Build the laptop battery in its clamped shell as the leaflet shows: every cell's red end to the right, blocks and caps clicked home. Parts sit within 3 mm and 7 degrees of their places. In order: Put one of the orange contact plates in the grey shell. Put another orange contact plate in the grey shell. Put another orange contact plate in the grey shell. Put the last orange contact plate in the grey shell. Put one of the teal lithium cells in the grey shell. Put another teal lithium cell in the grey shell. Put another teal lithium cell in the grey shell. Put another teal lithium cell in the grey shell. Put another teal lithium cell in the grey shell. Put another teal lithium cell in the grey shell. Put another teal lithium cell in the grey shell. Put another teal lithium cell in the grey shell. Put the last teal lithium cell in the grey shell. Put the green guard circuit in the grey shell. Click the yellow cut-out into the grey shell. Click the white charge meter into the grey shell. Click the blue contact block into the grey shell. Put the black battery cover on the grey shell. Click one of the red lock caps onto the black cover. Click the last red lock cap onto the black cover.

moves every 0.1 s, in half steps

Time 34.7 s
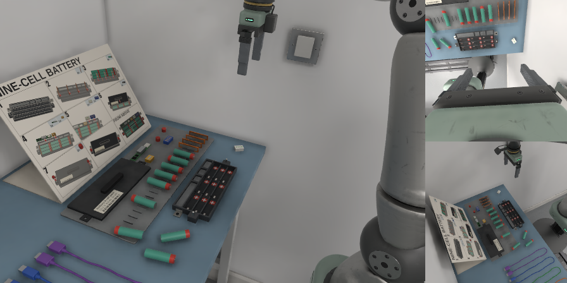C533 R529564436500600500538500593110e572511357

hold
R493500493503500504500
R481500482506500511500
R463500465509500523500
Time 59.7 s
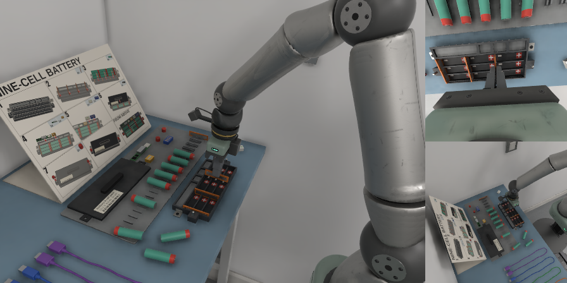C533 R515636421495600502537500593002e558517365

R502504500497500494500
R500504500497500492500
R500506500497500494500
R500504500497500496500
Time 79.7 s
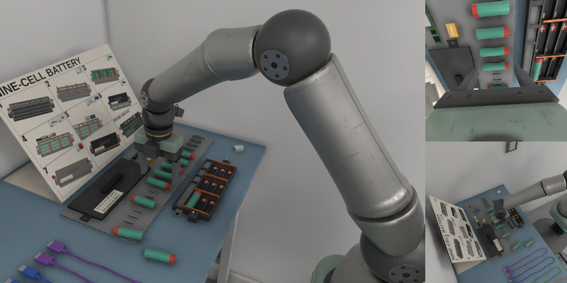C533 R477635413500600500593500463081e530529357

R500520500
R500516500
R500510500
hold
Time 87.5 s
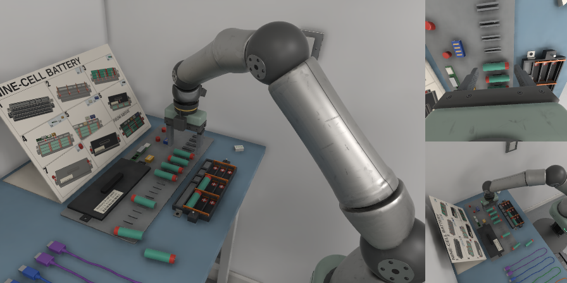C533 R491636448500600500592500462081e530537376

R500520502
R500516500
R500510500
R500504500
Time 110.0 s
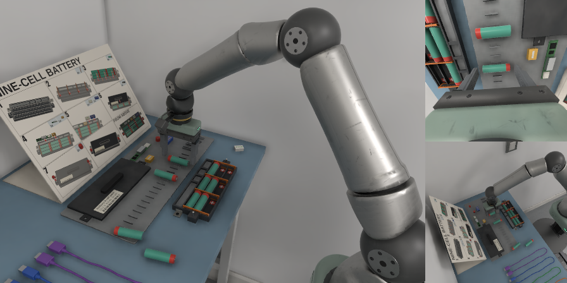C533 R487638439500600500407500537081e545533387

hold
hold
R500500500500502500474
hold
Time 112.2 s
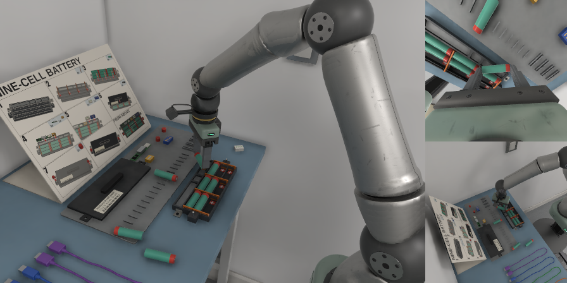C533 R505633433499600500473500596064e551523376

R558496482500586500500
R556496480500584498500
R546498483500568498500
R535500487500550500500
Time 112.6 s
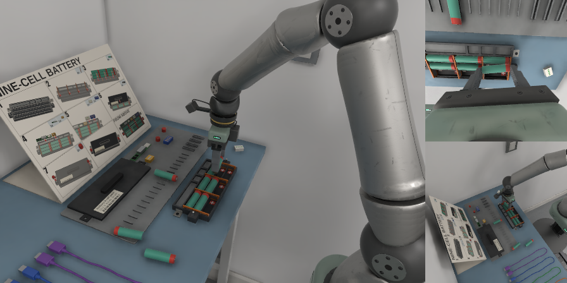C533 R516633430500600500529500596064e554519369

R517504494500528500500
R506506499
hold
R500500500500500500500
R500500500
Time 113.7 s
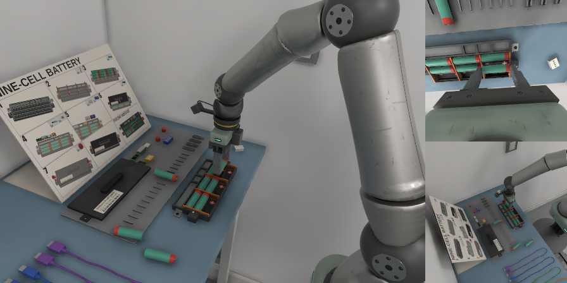C533 R518635429500600500537500593064e555519369

R500510498
R500510500
R502512500
R500512500
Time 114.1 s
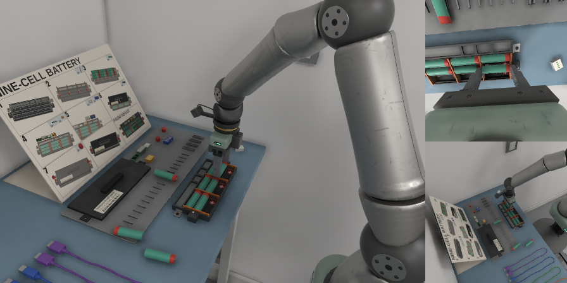C533 R518637429500600500537500593064e554519370

R500508500
hold
hold
hold
R500500500500502500510
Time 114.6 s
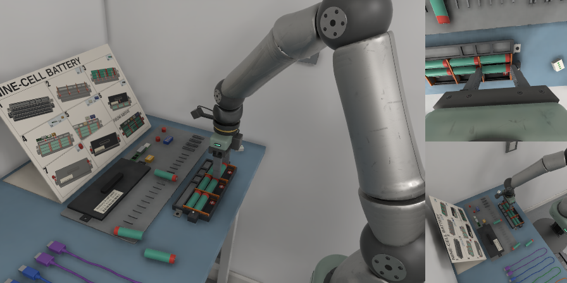C533 R518638429500600500537500593064e553520370

R500500500500502500506
hold
hold
hold
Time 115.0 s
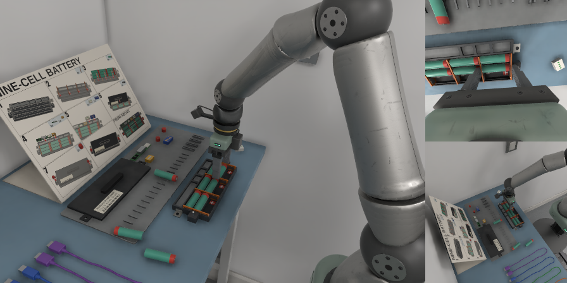C533 R518638429500600500538500592070e553520370

hold
R500490500
R498482500
R490484499500512500500
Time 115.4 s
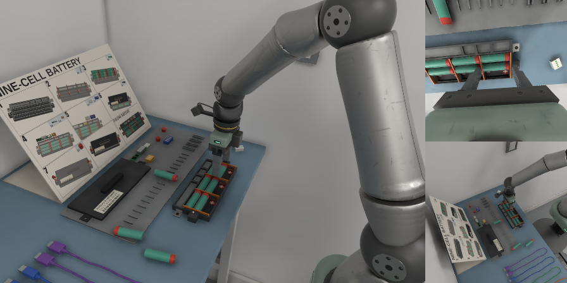C533 R518635429500600500539500592070e554519369

R477492497500526500511
R458496492500548500500
R442496490500570500500
R432496487500582500500
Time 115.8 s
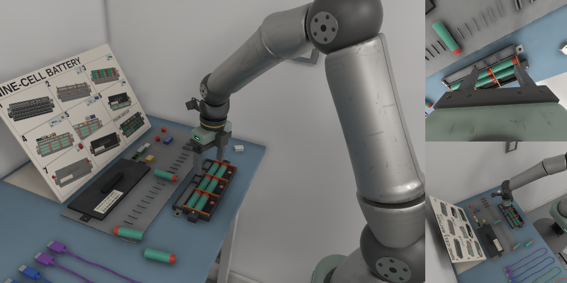C533 R507634427500600500574500568081e549521367

R429494486500586500500
R427494486500586500500
R428496488500586500500
R430496488500586502500
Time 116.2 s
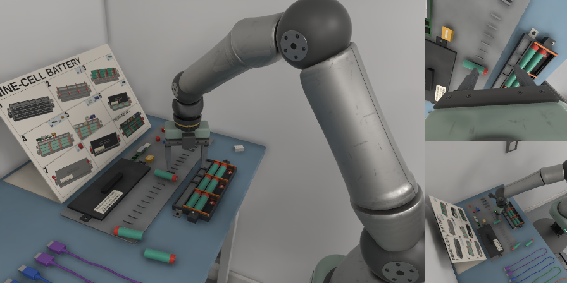C533 R491633424500600500600500508081e538525363

R434496487500582502500e450526475
R444496490500566500500
R458498492500548500500
R479502497500526502500
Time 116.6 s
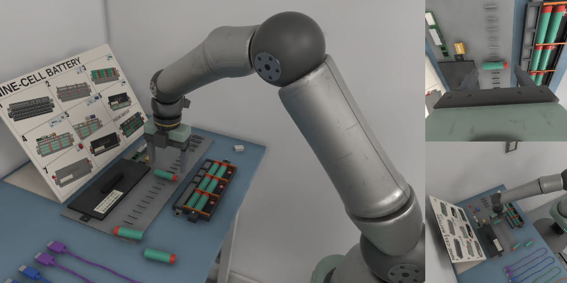C533 R481632422500600500593500463081e529530359

R494508499500508500500
R498506500500502500500
hold
hold
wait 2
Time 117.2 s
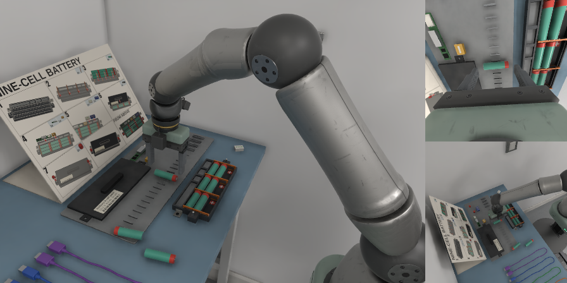C533 R480633422500600500592500462081e528531359

R500508500
R500516500
R500520500500498500500
R500520500
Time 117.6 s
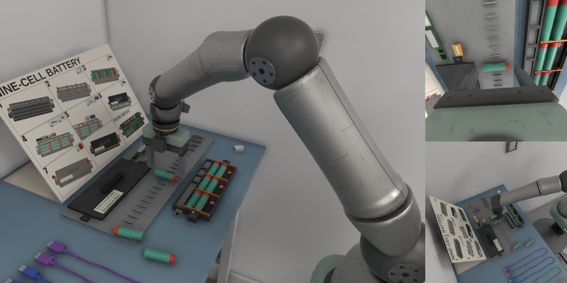C533 R480636422500600500593500462081e527532359

R500516500
R500510500
R500504500
hold
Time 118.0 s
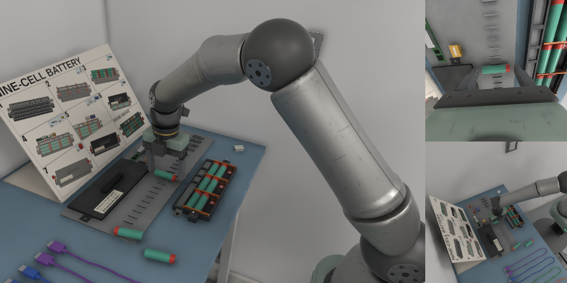C533 R480639422500600500593500463081e526533360

R500500500500500500474
hold
hold
hold
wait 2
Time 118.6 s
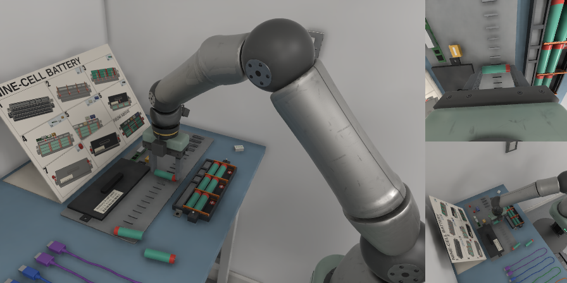C533 R480639422500600500593500463064e526533360

R500488500
R500476500
R505476495500492500500
R514486486500478500500
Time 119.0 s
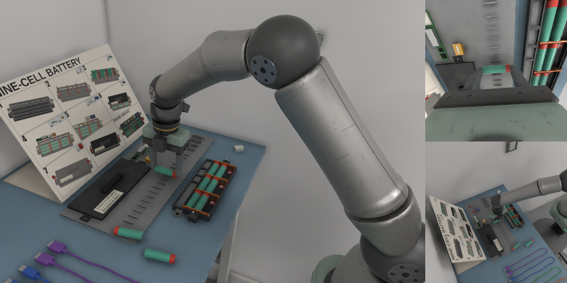C533 R480635421500600500594500465064e528531359

R530492471500454500500
R545494459500434500500
R552496452500422500500
R556498450500414498500
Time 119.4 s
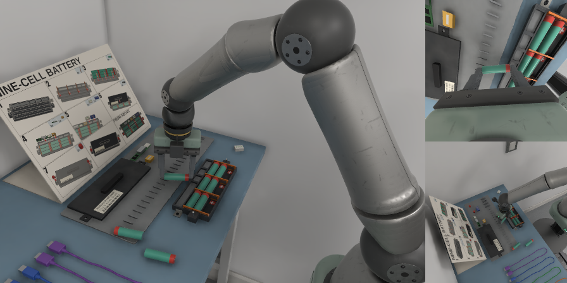C533 R489634413499600500599501510064e538523357

R557498447500412498500
R557496447500412500500
R557496447498412500500
R556496450498418498500
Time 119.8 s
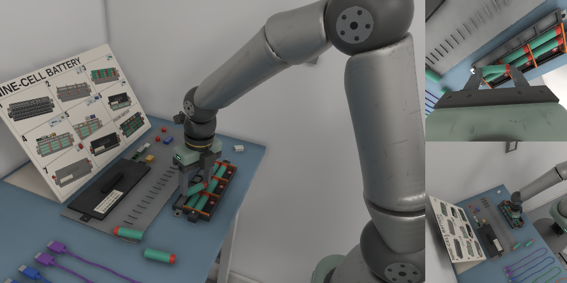C533 R502633402499600500571500571064e552516354

R544498457500432498500
R534500469500450498500
R518504483500472500500
R505506493500490500500
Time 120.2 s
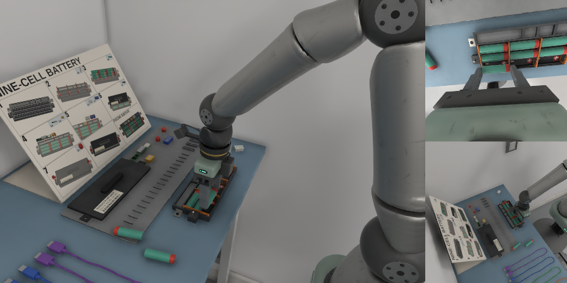C533 R510633395500600500538500592064e560513352

hold
hold
hold
hold
R500502500
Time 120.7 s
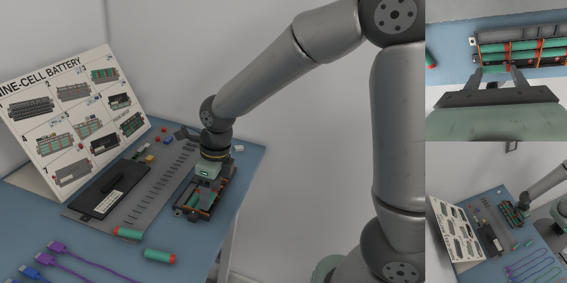C533 R510634395500600500537500593064e560513352

R502504500
R502508500
R500510502
R498510500
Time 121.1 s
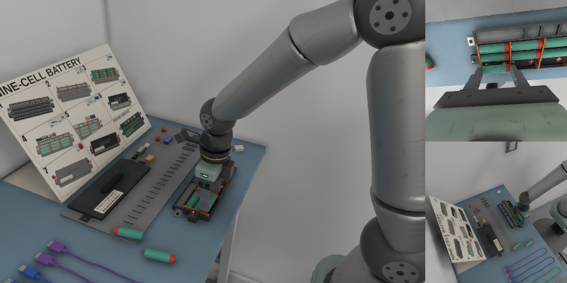C533 R510636395500600500538500593064e559513352

R500510500
R500512500
R500510500
R500506500
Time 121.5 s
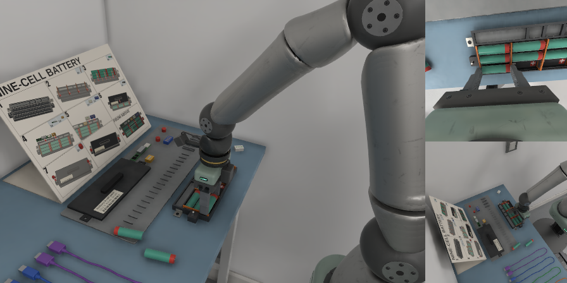C533 R510638395500600500538500593064e557514353

hold
hold
hold
R500500500500500500510
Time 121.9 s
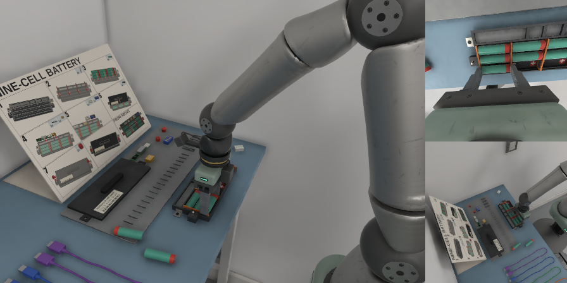C533 R510638395500600500538500593065e557514353

R500500500500500500506
hold
hold
hold
hold
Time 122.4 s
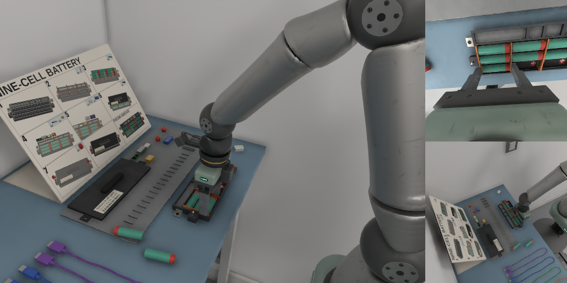C533 R510638395500600500538500593070e557514353

R500490500
R497482496500502500500
R490484483500516500500
R477492469500536500511
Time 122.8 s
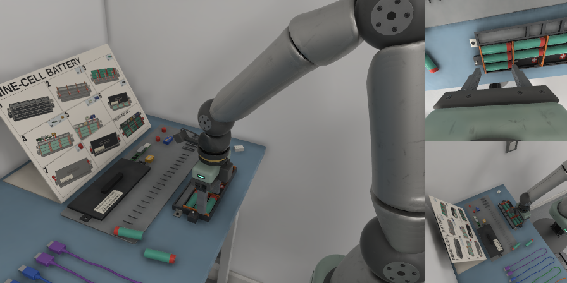C533 R508635392500600500546500589070e558513352

R462496447500560500500
R450496428500578500500
R444496419500586500500
R444498417500590500500
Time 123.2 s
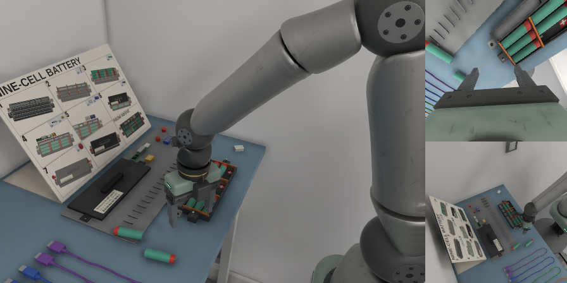C533 R498634376500600500588500548081e556513345

R444498417500590500500
R444496421500588502500
R454498430498576502500
R464500444498558500500
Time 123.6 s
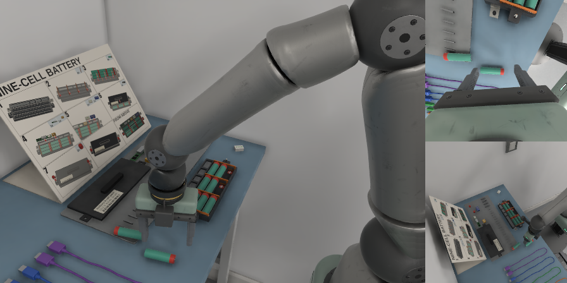C533 R487634360500600500599500489081e551515338

R478502471500534500500
R490506489500514500500
hold
hold
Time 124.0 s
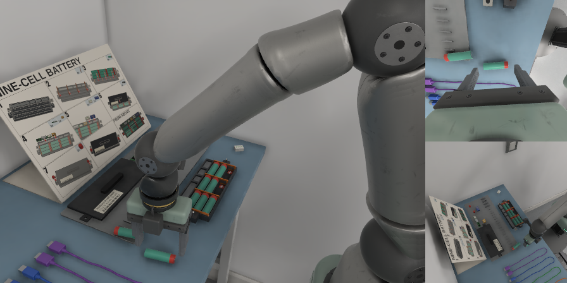C533 R485634357500600500598500478081e549516336

hold
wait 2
R500508500
R500516500
R498520500
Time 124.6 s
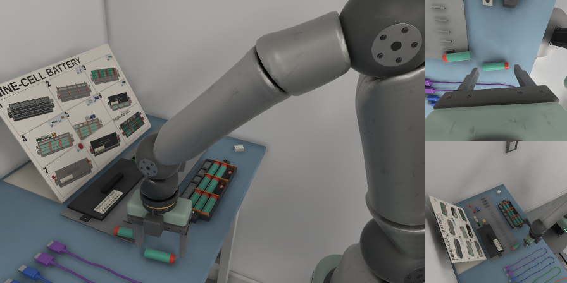C533 R485636357500600500598500478081e547516336

R498520500
R500516498
R500510498
hold
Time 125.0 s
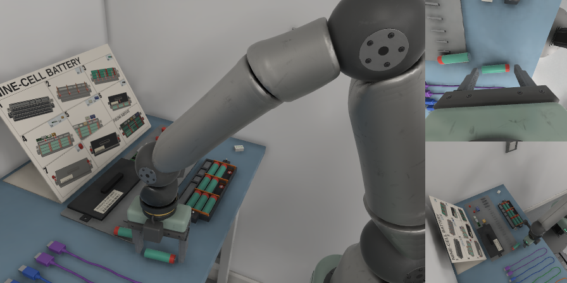C533 R485640357500600500598500478081e545517336

hold
R500500500500502500474
hold
hold
